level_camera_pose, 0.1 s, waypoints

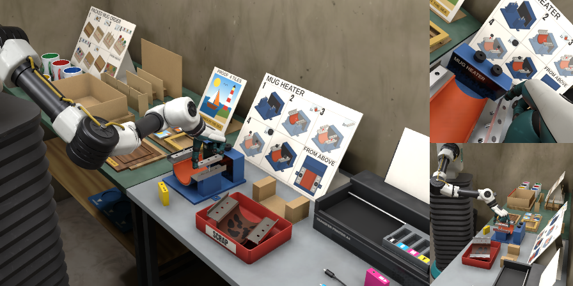R -19 827 1414, 0 100 0, 78 0 62, 59, tips 15 -4 124, 15 95 126, 6 45 63, -10 43 56, -22 41 51. Base. Camera 952, 0 48 88, 100 0 0
R495707604500600500578500562059t500500500i500500500m500500500r500500500l500500500 B500500500

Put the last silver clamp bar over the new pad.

R495708604500600500578500563043t501526501i501475501m500499501
